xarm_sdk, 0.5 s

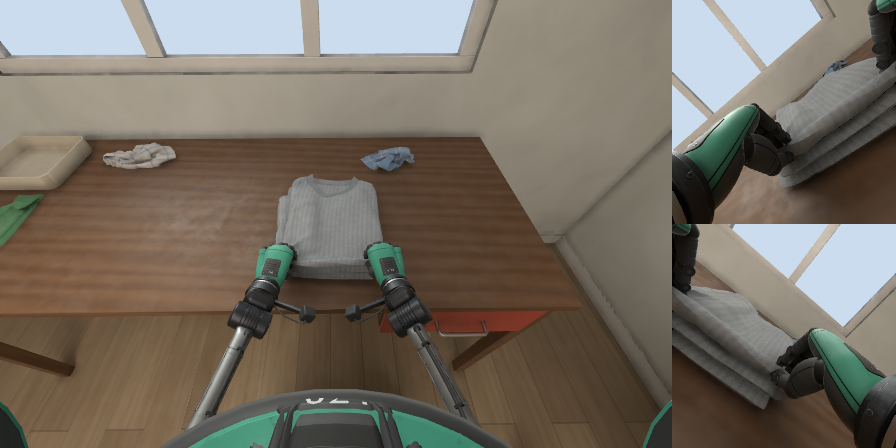R 467 -87 868, 57 10 -81, 80 15 58, 2, tips 19 32 124, 22 50 125, 2 48 126, -12 48 122, -28 49 109. L 464 113 869, 58 -9 -81, -80 13 -59, 3, tips 12 -30 124, 21 -48 125, 2 -48 126, -13 -48 122, -28 -49 110. Base. Head 0 50. Camera 80 0 1471, 64 0 -77, 0 -100 0
right.set_servo_cartesian([467.0, -86.8, 868.3, 144.3, 0.3, 100.5])
right.set_gripper_position(15)
right.move_thumb(18.9, 32.2, 123.6)
right.move_index(22.3, 49.6, 125.5)
right.move_middle(1.9, 48.2, 126.3)
right.move_ring(-12.4, 47.5, 121.9)
right.move_little(-27.6, 49.1, 109.3)
left.set_servo_cartesian([464.2, 112.7, 868.9, -143.9, 0.4, -99.0])
left.set_gripper_position(27)
left.move_thumb(12.5, -30.3, 123.8)
left.move_index(21.2, -48.2, 124.9)
left.move_middle(1.9, -48.5, 126.0)
left.move_ring(-13.1, -48.2, 122.4)
left.move_little(-27.6, -48.8, 109.6)
base.move(0.0, 0.0, 0.0)
head.move(0.0, 49.9)

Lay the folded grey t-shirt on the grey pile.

right.set_servo_cartesian([463.9, -87.1, 864.7, 144.3, 0.2, 100.5])
right.set_gripper_position(0)
right.move_thumb(18.6, 59.0, 112.7)
right.move_index(19.0, 32.2, 117.2)
right.move_middle(4.5, 38.4, 120.8)
right.move_ring(-12.4, 47.3, 121.8)
right.move_little(-27.5, 49.1, 109.3)
left.set_servo_cartesian([460.6, 112.3, 865.2, -144.0, 0.3, -99.0])
left.set_gripper_position(0)
left.move_thumb(18.2, -58.4, 112.7)
left.move_index(18.9, -31.8, 116.8)
left.move_middle(5.0, -39.9, 120.9)
left.move_ring(-12.8, -47.9, 121.8)
left.move_little(-27.1, -49.6, 109.5)
base.move(-0.1, -0.2, 0.0)
head.move(0.0, 49.7)
